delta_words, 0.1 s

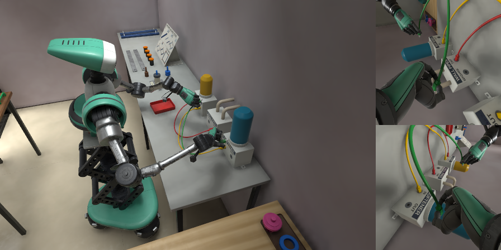R 179 837 855, 82 54 20, -29 9 95, 5, tips 18 32 107, 19 61 109, 7 45 63, -10 43 56, -22 42 51. L 67 821 1181, 75 54 38, -41 -8 91, 4, tips 19 -33 106, 18 -60 109, 7 -45 63, -10 -43 55, -22 -42 50. Base. Camera 1015, 0 64 76, 100 0 0

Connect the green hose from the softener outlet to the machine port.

R right 6 down 45 ccw 2 close 5t502520486i503480487m500500500r500499500l500500500 L right 14 down 43 near 18 cw 5 close 4t500483491i504520486m500500501r500500500l500500500 B500500500
